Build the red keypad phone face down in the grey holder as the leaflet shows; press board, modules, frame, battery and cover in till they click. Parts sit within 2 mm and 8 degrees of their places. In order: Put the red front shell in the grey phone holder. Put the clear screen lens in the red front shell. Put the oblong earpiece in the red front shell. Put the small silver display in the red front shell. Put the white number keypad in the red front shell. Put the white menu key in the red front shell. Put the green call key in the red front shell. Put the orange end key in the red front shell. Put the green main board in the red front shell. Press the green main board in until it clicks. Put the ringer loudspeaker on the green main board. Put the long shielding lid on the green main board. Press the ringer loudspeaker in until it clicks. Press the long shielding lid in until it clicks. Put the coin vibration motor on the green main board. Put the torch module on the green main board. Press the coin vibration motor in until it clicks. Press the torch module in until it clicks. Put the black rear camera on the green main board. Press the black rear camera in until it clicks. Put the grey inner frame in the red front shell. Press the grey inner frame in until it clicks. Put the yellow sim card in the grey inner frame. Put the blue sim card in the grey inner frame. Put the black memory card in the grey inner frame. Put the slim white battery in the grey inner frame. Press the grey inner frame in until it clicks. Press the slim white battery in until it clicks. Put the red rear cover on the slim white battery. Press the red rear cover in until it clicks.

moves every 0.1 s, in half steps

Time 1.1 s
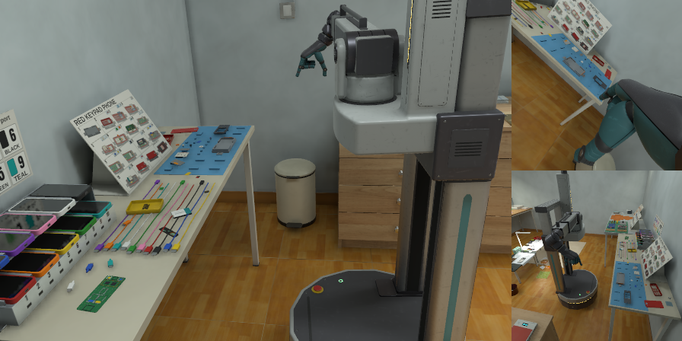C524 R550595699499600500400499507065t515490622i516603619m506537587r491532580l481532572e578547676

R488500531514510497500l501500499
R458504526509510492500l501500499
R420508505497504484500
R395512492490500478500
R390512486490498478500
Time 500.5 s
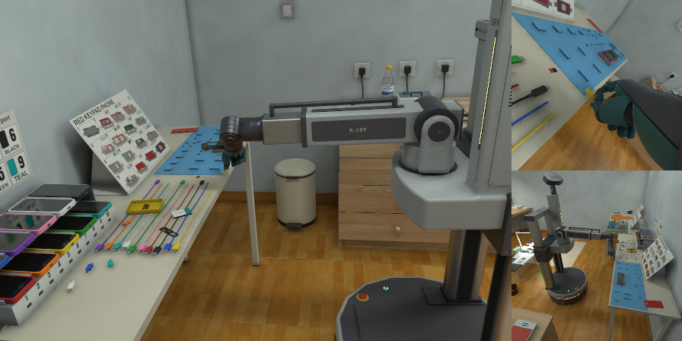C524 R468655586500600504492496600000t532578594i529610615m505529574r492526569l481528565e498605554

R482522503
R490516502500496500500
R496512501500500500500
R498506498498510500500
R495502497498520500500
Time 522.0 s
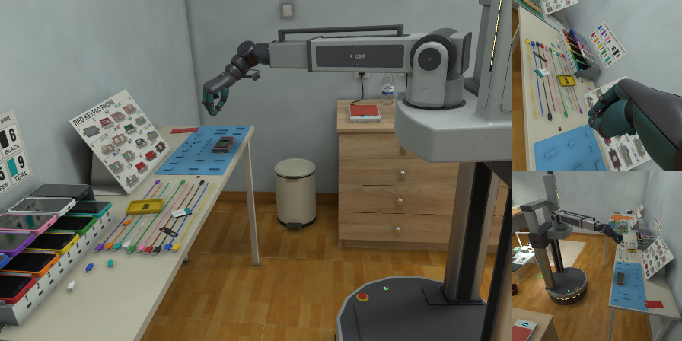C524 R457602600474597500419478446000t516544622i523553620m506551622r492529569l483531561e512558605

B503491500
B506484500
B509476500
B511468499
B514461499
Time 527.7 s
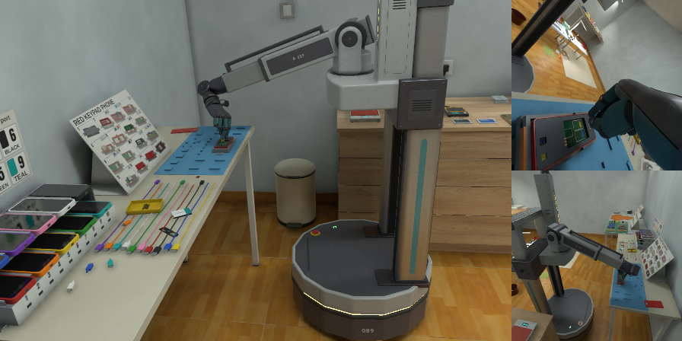C524 R458645662495592462558472424000t516544621i523554621m506552622r492529569l483531561e464598694

R502526502498500502500
R502524502
R500518500
hold
Rt499503499i500498500
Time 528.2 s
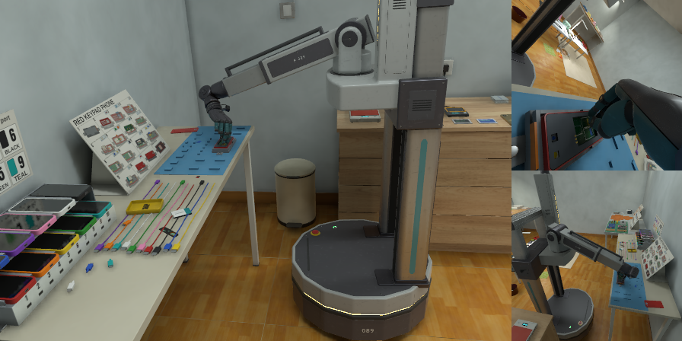C524 R458650662494592461558472424000t516544621i523554621m506552622r492529569l483531561e464602694

Rt500501500i500499500m500499500r500500499
Rt500499500i500501500m500501500r500500499l501500500
Ri500501500r499500500l500500499
Rt500499500i500502500m500501500r499500500l499500500
Rm500502500r500500499l500500501
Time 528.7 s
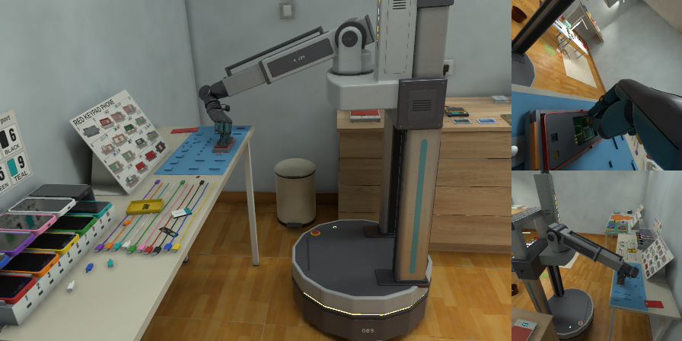C524 R458650662494592461558472424000t516542622i524555621m506553623r492529569l483531560e464602694

Rt500497500i500503500m500504500r501500500l500500501
Rt500496500m500504500
Rt500495500i500503501m500504500r500500502l500500502
Rt499495500i500505501m500504500r499500503l500501506
Rt499496500i500506501r499502505
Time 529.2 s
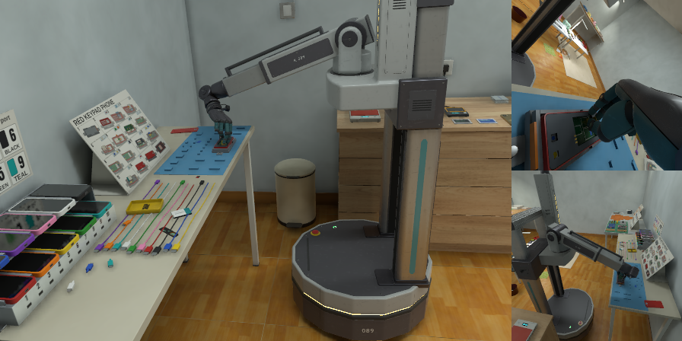C524 R458650662494592461558472424007t516537622i524559622m506559623r492529571l482531563e464602694

Rm500502500r499502506l500501506
Rt500498500i500502501m500501500r500501503l500501505
Ri500500501m500501500r500501503
Ri500499500
Ri500498499l500501502
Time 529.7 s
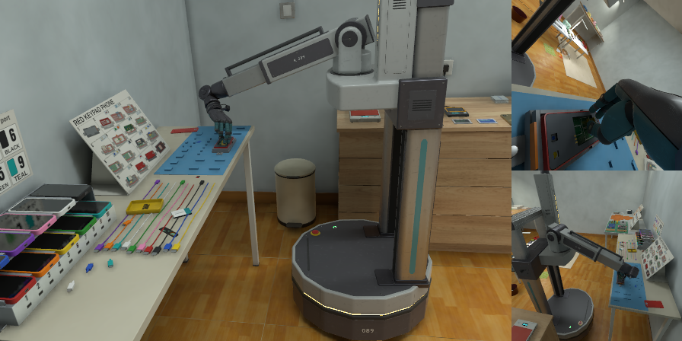C524 R458650662494592461558472424013t515534622i524563623m506561623r492531577l482532569e464602694

R500502502
R501502504i500499500
R499502506
R500502508
R500500508
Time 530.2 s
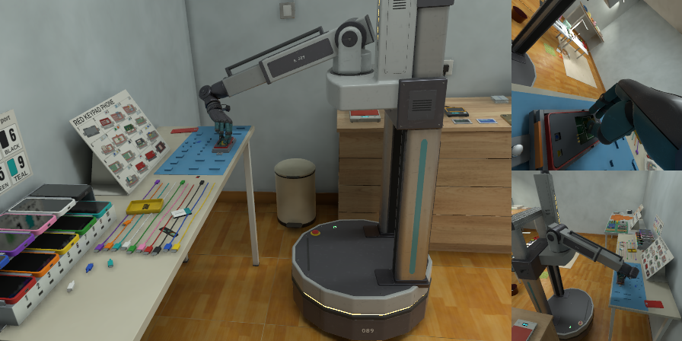C524 R458650663494592461558472424011t515535621i524561623m506561623r492532578l482532570e464602695

R501500508t500498501
R501500508
R499500506
R499500506
R500502508
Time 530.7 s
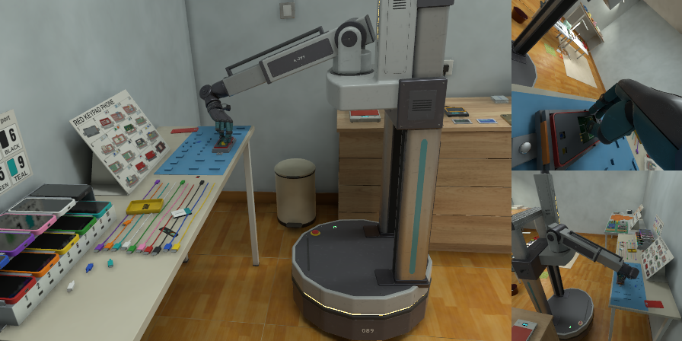C524 R459650665494592461558472424011t515535622i524561623m506561623r492532578l482532570e465602696

R500502508
R500500508
R502500510t502496501
R501500508
R500500508t502497501
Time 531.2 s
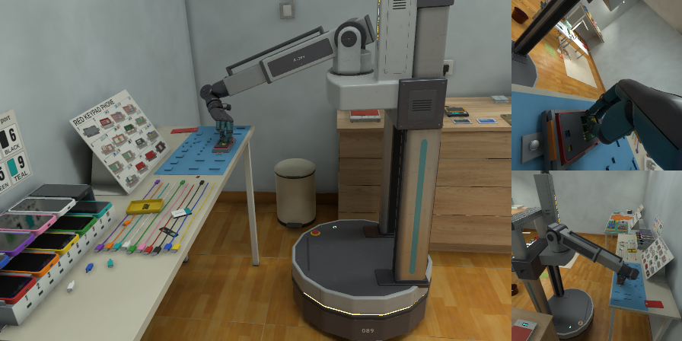C524 R459650667494592461558472424011t513536621i524561623m506561623r492532578l482532570e465602698

R500500508
R499498506
R496486501504506499500
R489476496506512499500t501500500
R481482485510520498500t500501500
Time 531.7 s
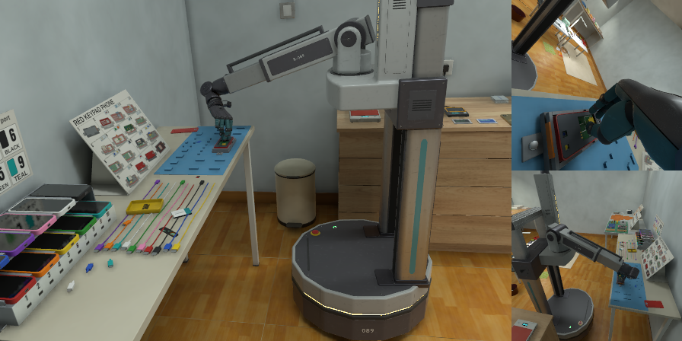C524 R458647667493593464555473421013t516533622i524561623m506561623r492532578l482532570e466599698

R475492474514528497500
R472496471513530495500
R470498473513530495500
R470498473513530495500
R472498473513532493500
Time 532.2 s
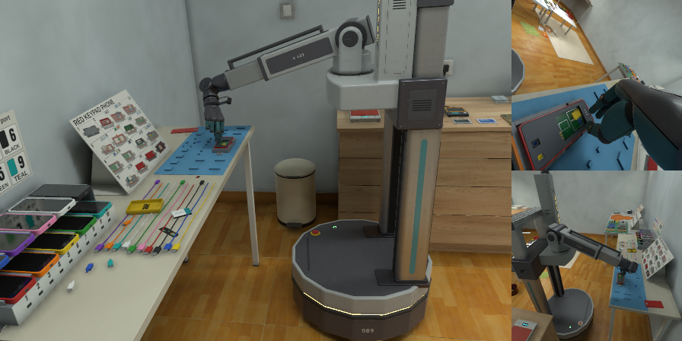C524 R451646660489597479530483406012t516534622i524561623m506561623r492532578l482532570e467594690

R470498473513532493500
R470498473513530493500
R470498473511530492500
R470498473511530492500
R471498475510530490500
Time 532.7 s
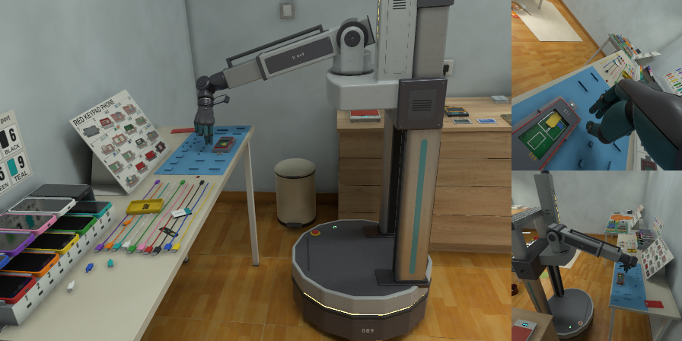C524 R443646653494600494501494400012t516534622i524561623m506561623r492532578l482532570e465590680

R473500477508528490500
R480500481505522493500
R486498488503514495500
R493498495502508498500
hold
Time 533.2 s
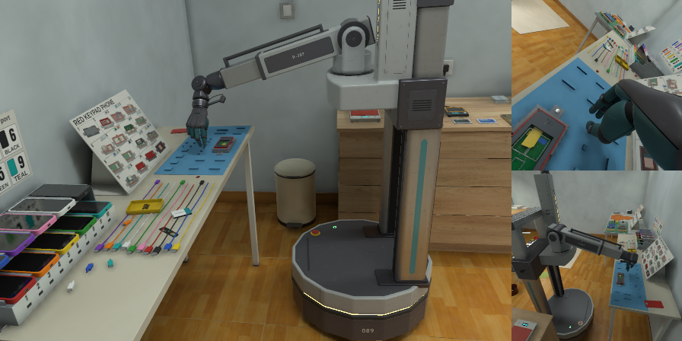C524 R438645649500600500482500402012t516534622i524561623m506561623r492532578l482532570e463589674

R500500502500500502500
hold
hold
R498500500t514506499i502513501m500505502r500500501
Rt537521492i503541497m500521504r498508517l500501505
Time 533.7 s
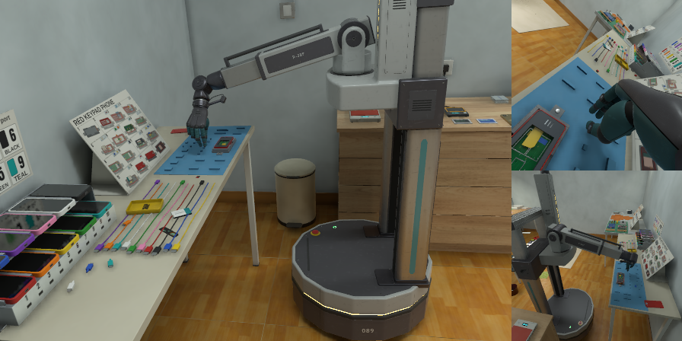C524 R438645649499600500482500402013t518535622i524563623m506562623r492532578l482532570e464589674

Rt547538478i503565481m500555498r493546539l492520526
Rt536550464i501561473m498577478r492584530l482556530
Rt506553457m498560477r493594502l477576511
Rt493536470m498532480r497567482l485568487
Rt490519484m499510491r500524487l491531486
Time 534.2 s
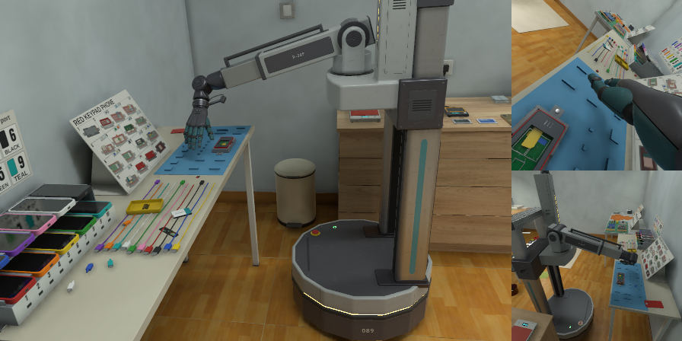C524 R438645649499600500482500402026t563598578i527636598m505642605r483629605l460605595e464589674

Rt493505497i501500499m500499501r500506495l498509493
Rt495494509i502492507m500459520r501481512l499496504
Rt490485516i502485512m501407508r504432514l507466515
Rt482479517i502480515m501395472r508401484l518430502
Rt480482511m500426456r508415457l521424476
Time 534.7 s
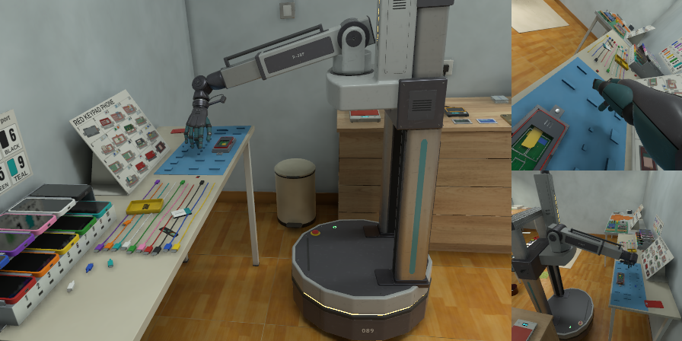C524 R438645649499600500482500402000t548590590i529623608m505559616r486571617l470582602e464589674

Rt485491504r505456453l511448467
Rt493498499i500493504r502489478l508480471
Rt498498500m500498491r500498491l506497491
R501502506t500497501l502499493
R513504524500498500500t501496502l502500497
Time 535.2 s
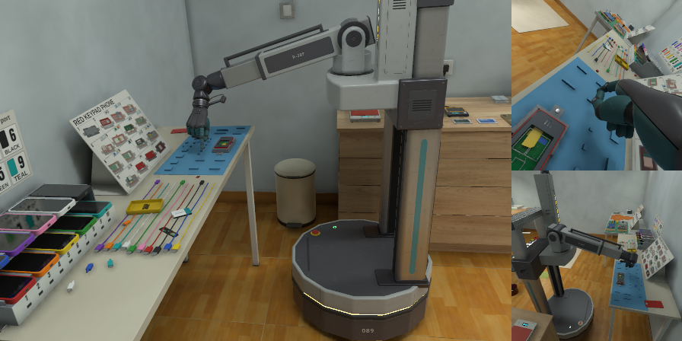C524 R438646649499600500482500402000t533580593i529611616m505529576r492527571l481529567e464589674

R525504548498496498500t500498501r500499497
R535506567498494498500l501500499
R539508578498494500500
R544510583498494500500
R544510581500494498500
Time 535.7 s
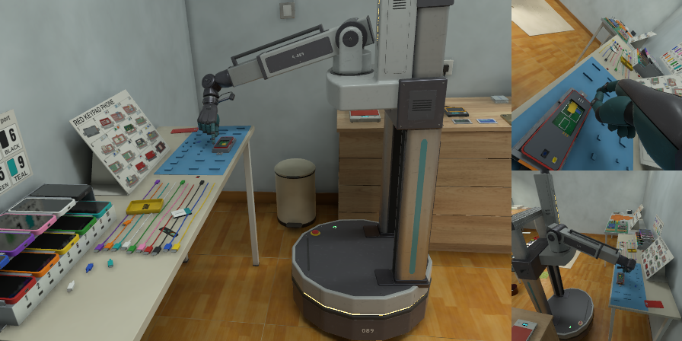C524 R448647667499600497487497401000t533578594i529610616m505529574r492526568l481529564e472591690

R538512572500494498500
R532516561
R517520535500498498500
R504524511
R498522502
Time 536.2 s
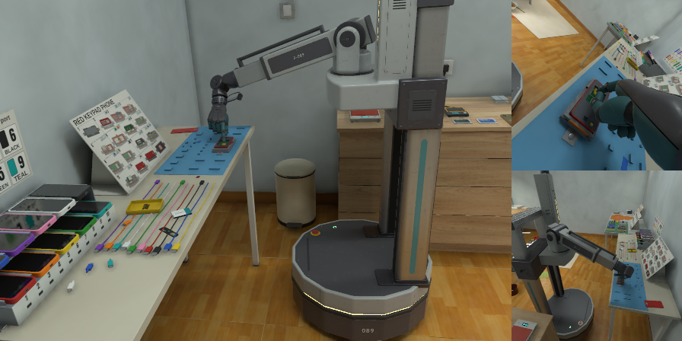C524 R455652679499600496490496401000t533578594i529610616m505529574r492526568l481529564e476595701

R498514500
R502506502500504500500i500501499
R507502505500508500500
R511502504502510500500
R511502504502512500500i499498501
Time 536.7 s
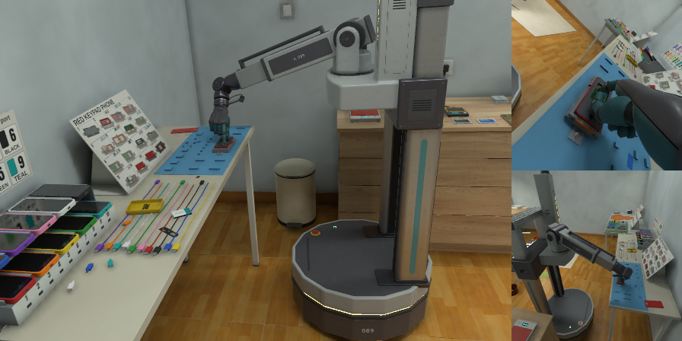C524 R456654680499600497485497401000t533578594i529612615m505529574r492526568l481529564e479596701

R509500504500512500500
R509500504500510500500
R509502504500510500500i500497501
R507502503500510500500
R503500504
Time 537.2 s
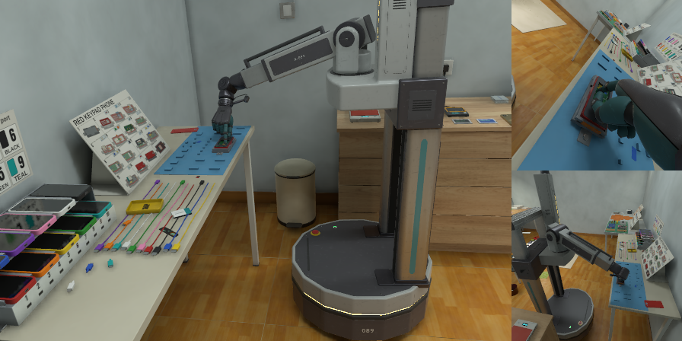C524 R459654681499600496475496403000t533578594i528610615m505529574r492526568l481529564e484596701

R498500502502504500500i500498501
R496500501502504500500i500498501
R496500499500504500500
R497502496i500499501
R501502496500502500500
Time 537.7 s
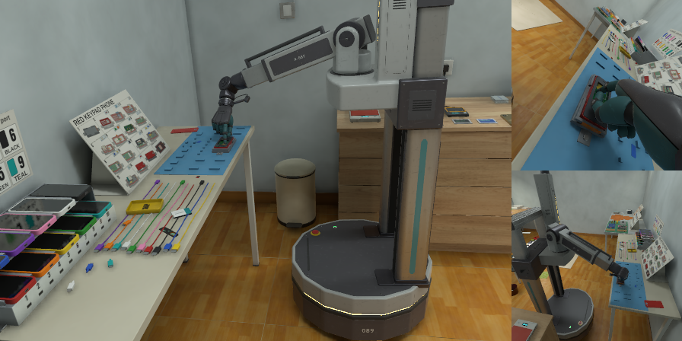C524 R459654681499600497472496404000t533578594i529608616m505529574r492526568l481529564e485596701

R504502497500504500500i500501500
R504502499
R504500501500504500500
R504500501
R503502504502502500500i500501499
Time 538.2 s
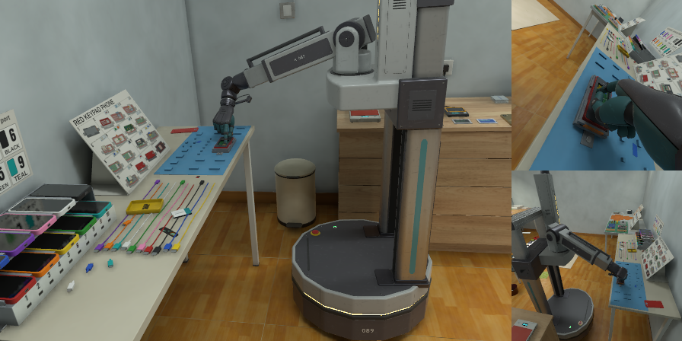C524 R460654680499600496469496405000t533578594i529610616m505529574r492526568l481529564e487596701

R501502504502502500500
R496500501500500500500
R494500499500496500500
R494500499
R496498501
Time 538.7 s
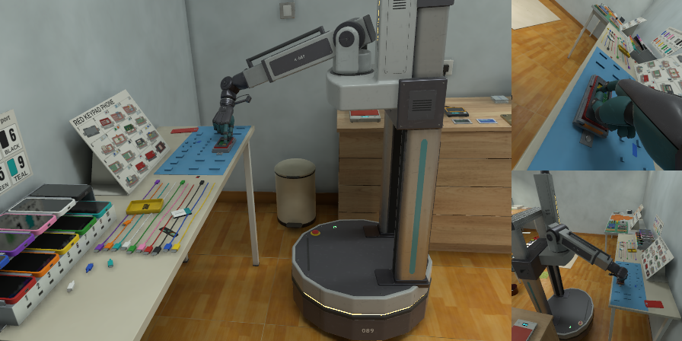C524 R460654681499600497470497405000t533578594i529610615m505529574r492526568l481529564e486596701

hold
R498494498
R490482490
R481470477
R465476458502500500500
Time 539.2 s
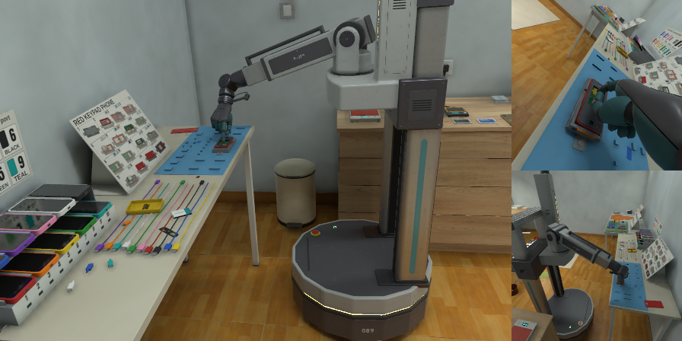C524 R458650678499600497470497405000t533578594i529610615m505529574r492526568l481529564e485593698

R450486438
R442490430502500500500
R442490430
R444490431502500500500
R449492436
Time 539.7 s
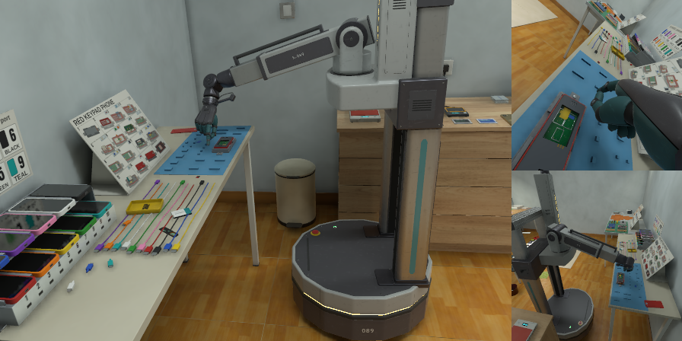C524 R443646660500600500470500405000t533578594i529610615m505529574r492526568l481529564e471589683

R460494453
R474496468
R487498484
hold
hold
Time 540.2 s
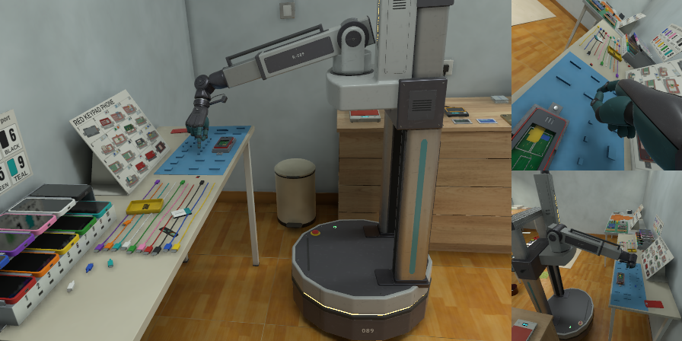C524 R437645652500600500470500405000t533578594i529610615m505529574r492526568l481529564e466589676

hold
hold
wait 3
R519504527
R541506555
R556508571498500500500
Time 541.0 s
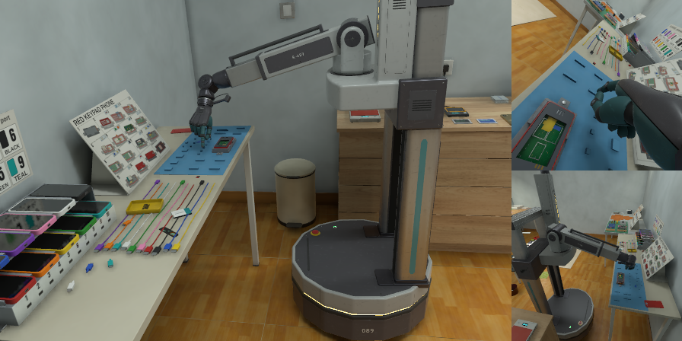C524 R442646658499600500470500405000t533578594i529610615m505529574r492526568l481529564e470589681

R564510579
R564510581498500498500
R559510574498500498500
R540522549
R519530523
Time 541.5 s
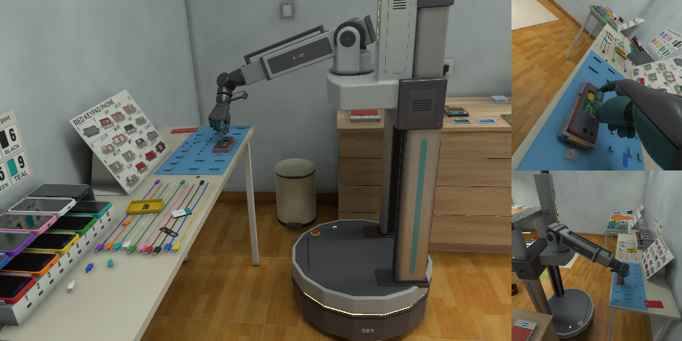C524 R457650676499600497469497405000t533578594i529610615m505529574r492526568l481529564e484592697

R503526507500498500500
R498516502
R498508500
hold
hold
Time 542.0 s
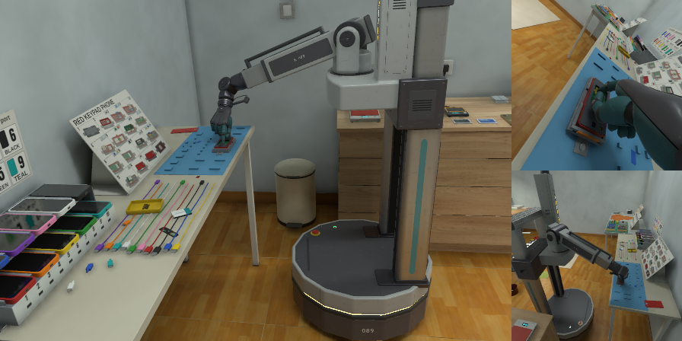C524 R458654677499600497470497405000t533578594i529611615m505529574r492526568l481529564e485596698

R499500504i500499501
R499502506
R500502508
R500502508
R499502506
